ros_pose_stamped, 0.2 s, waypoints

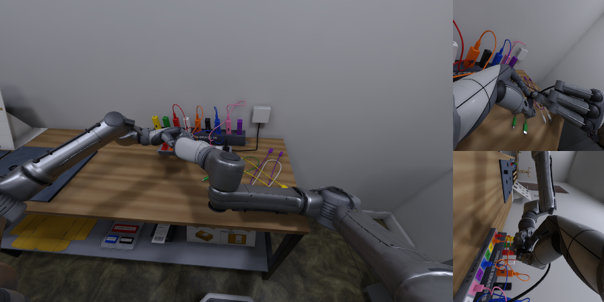R 565 168 184, 88 17 -45, -3 95 30, 4, tips 16 36 134, 17 65 135, 7 47 80, -11 44 71. L 572 173 160, -47 -82 -34, -87 50 -1, 0, tips 18 -41 122, 19 -62 123, 7 -49 68, -11 -46 60. Base. Head 4 42. Camera 138 9 556, 74 5 -67, 7 -100 0
right_pose: {position: {x: 0.5648, y: 0.1683, z: 0.1839}, orientation: {x: 0.064, y: 0.850, z: 0.138, w: 0.504}}
right_gripper: {position: 0.0043}
right_thumb: {thumb_x: 0.0161, thumb_y: 0.0357, thumb_z: 0.1341}
right_index: {index_x: 0.0168, index_y: 0.0651, index_z: 0.1353}
right_middle: {middle_x: 0.0072, middle_y: 0.0472, middle_z: 0.0800}
right_ring: {ring_x: -0.0107, ring_y: 0.0438, ring_z: 0.0711}
left_pose: {position: {x: 0.5720, y: 0.1734, z: 0.1596}, orientation: {x: 0.409, y: -0.709, z: 0.290, w: 0.496}}
left_gripper: {position: 0.0000}
left_thumb: {thumb_x: 0.0180, thumb_y: -0.0406, thumb_z: 0.1219}
left_index: {index_x: 0.0190, index_y: -0.0624, index_z: 0.1229}
left_middle: {middle_x: 0.0072, middle_y: -0.0486, middle_z: 0.0676}
left_ring: {ring_x: -0.0107, ring_y: -0.0464, ring_z: 0.0604}
base: {forward: 0.0000, left: 0.0000, turn_left: 0.000}
head: {pan: 0.074, tilt: 0.737}

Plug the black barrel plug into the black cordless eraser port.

right_pose: {position: {x: 0.5650, y: 0.1681, z: 0.1839}, orientation: {x: 0.064, y: 0.850, z: 0.139, w: 0.504}}
right_gripper: {position: 0.0000}
right_thumb: {thumb_x: 0.0166, thumb_y: 0.0391, thumb_z: 0.1341}
right_index: {index_x: 0.0173, index_y: 0.0611, index_z: 0.1353}
right_middle: {middle_x: 0.0071, middle_y: 0.0472, middle_z: 0.0801}
right_ring: {ring_x: -0.0107, ring_y: 0.0440, ring_z: 0.0709}
left_pose: {position: {x: 0.5719, y: 0.1733, z: 0.1596}, orientation: {x: 0.409, y: -0.709, z: 0.290, w: 0.496}}
left_thumb: {thumb_x: 0.0191, thumb_y: -0.0497, thumb_z: 0.1187}
left_index: {index_x: 0.0209, index_y: -0.0525, index_z: 0.1180}
left_middle: {middle_x: 0.0072, middle_y: -0.0478, middle_z: 0.0681}
base: {forward: 0.0000, left: 0.0002, turn_left: 0.000}
head: {pan: 0.073, tilt: 0.737}
